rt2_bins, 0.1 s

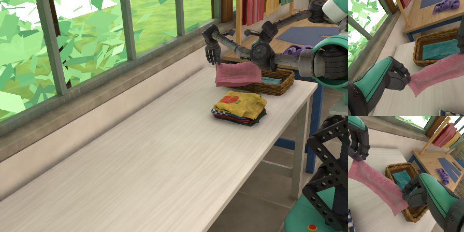R 531 -72 196, 11 9 -99, 68 -73 1, 0, tips 14 44 122, 19 58 125, 3 59 126, -12 52 122, -27 53 110. L 687 27 196, -11 -9 -99, -60 80 -1, 0, tips 18 -45 122, 21 -59 126, 4 -53 124, -12 -50 122, -28 -53 109. Base. Camera -367 1682 880, 57 -69 -45, -79 -61 -7

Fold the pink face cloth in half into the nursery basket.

0 128 128 128 128 128 128 255 128 128 128 128 128 128 128 128 128 128 128 128 128 128 128 128 128 128 128 128 128 255 128 128 128 128 128 128 128 128 128 128 128 128 128 128 128 128 128 128
